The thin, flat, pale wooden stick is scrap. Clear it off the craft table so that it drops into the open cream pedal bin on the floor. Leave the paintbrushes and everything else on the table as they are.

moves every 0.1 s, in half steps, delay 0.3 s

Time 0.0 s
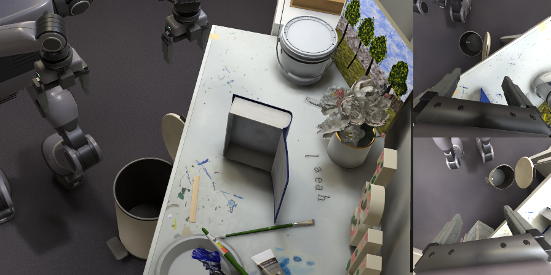C555 R435780476499600500583501555094e364739469 L505792527500600499583500555094e485749597

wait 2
Le489484498
Le483474498
L500500500498500500476e484478502
L500504500496502499500
L502508501491506496500
L505514505486512493500
L506518507479516491500
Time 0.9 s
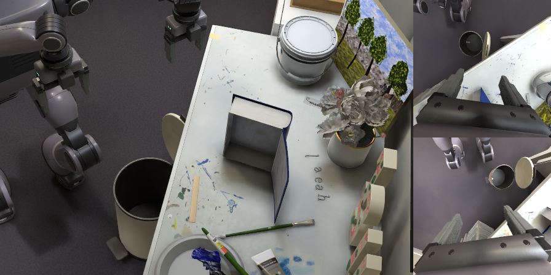C555 R435780476499600500583500555094e364739469 L505792527500600498583501555070e483745597

L506522507473518490500
L507524504471520490500
L507526503473522490500
L505526497472522488500e531654517
L502526491472520488500e533682482
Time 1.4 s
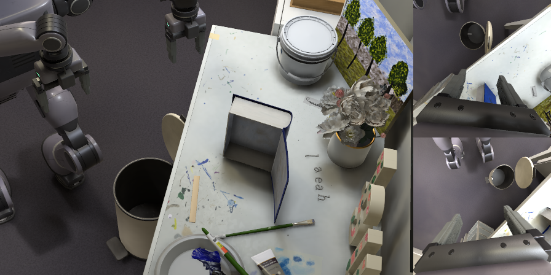C555 R435780476499600500583500555094e364739469 L506797529506598480590503543070e486761610

L503524485473520490500e519678460
L502524483475520490500e501642461
L500522475475518490500e491600469
L498524457486514493500e497536486
L498526439500510498500e512470491
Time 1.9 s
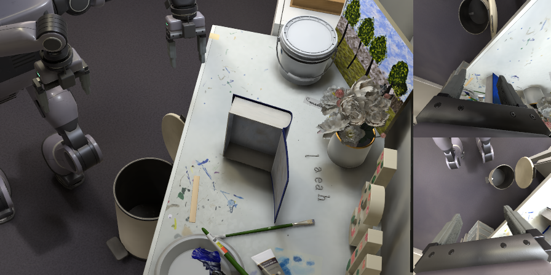C555 R435780476499600500583500555094e364739469 L507803527509588454597502524070e491804606

L496524431506506501500e523458476
L496522433506506501500e524484453
L496518433504506501500
L493516428506506501500
L492520416508508500500
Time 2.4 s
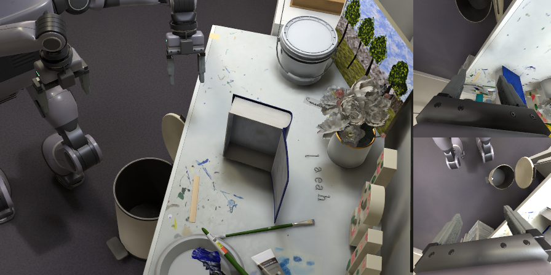C555 R435781476499600500583501555094e364739469 L507810513508585448599499513070e494804599

L491522401508508500500
L491524395508510500500
L491524395508510500500
L496528396508510500500
L501530399508508500500
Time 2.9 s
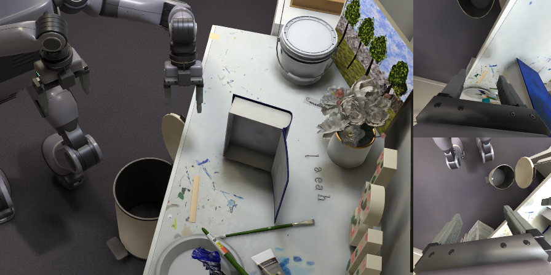C555 R435780476499600500583501555094e364739469 L505815490503589454600500506070e497810570

L513534400508508500500
L525540408508510500500
L539544423506508499500
L545542440504506499500
L538530462504504499500
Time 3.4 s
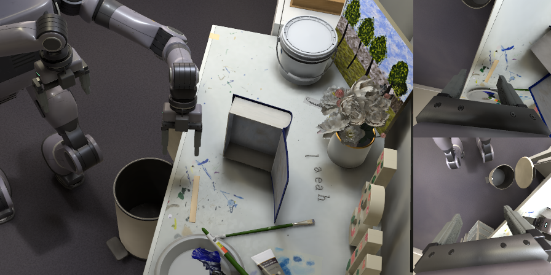C555 R435780476499600500583501555094e364739469 L505823463499592462600500496070e491806543

L524518482502502500500
L515510492
L510506498
L504502499500500500500
hold
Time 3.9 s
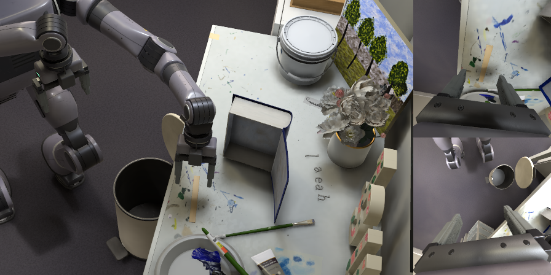C555 R435780476499600500583501555094e364739469 L513831451497594466600500491070e486801532

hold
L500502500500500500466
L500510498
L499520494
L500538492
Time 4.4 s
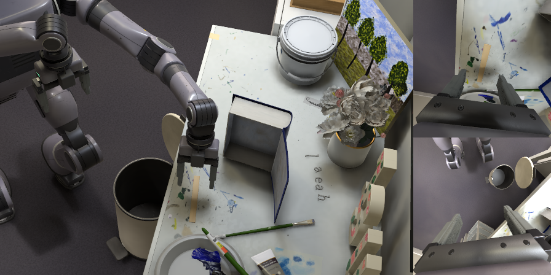C555 R435780476499600500583500555094e364739469 L514832451497594466600500491070e486801532

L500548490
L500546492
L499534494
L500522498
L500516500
